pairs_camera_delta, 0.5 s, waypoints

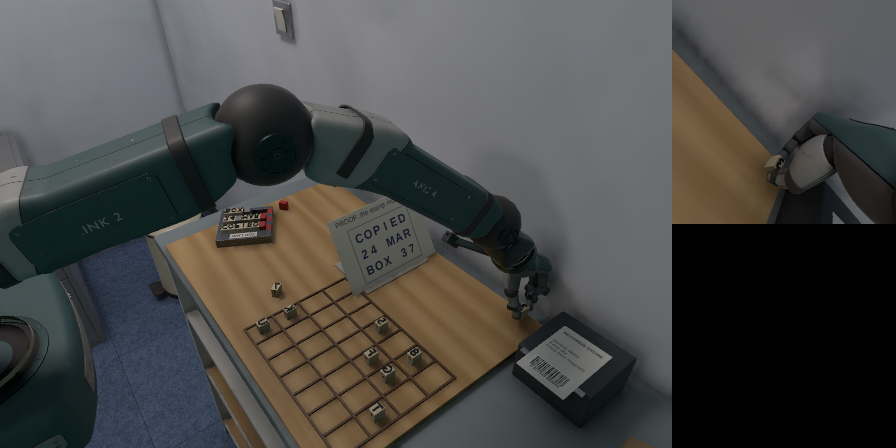R 321 142 823, 9 90 43, 83 -31 47, 8, tips 15 29 125, 15 61 125, 6 44 73. Base. Camera 655, -6 -81 -58

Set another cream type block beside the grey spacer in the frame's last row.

position x=-142 y=-31 z=+8 rotation rx=+10.8 ry=+9.6 rz=+28.5 grip=-4 thumb thumb_x=+0 thumb_y=+3 thumb_z=-1 index index_x=+0 index_y=-2 index_z=-1 middle middle_x=+0 middle_y=+0 middle_z=+0 | base forward=+0 left=+0 turn_left=+0.0
